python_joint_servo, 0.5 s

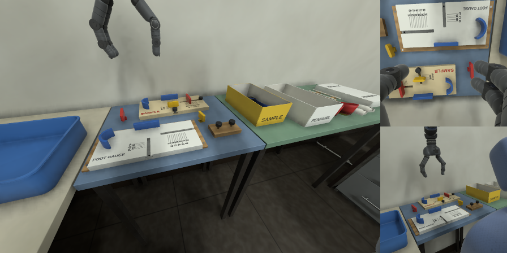R joints 158 5 -119 91 -70 67 78, 595 108 301, 0 0 -100, -4 100 0, 102, tips 0 -68 177, 15 57 178, -15 57 178. Torso joints 304. Base. Camera 140 -11 336, 80 -9 -59, -11 -99 0
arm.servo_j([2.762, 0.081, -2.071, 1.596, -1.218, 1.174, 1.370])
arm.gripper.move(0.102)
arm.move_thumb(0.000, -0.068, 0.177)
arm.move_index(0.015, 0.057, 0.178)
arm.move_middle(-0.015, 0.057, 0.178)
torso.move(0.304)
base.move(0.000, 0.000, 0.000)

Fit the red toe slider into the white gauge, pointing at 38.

arm.servo_j([2.680, 0.034, -2.049, 1.558, -1.173, 1.109, 1.367])
arm.gripper.move(0.065)
arm.move_thumb(0.000, -0.050, 0.177)
arm.move_index(0.015, 0.035, 0.178)
arm.move_middle(-0.015, 0.035, 0.178)
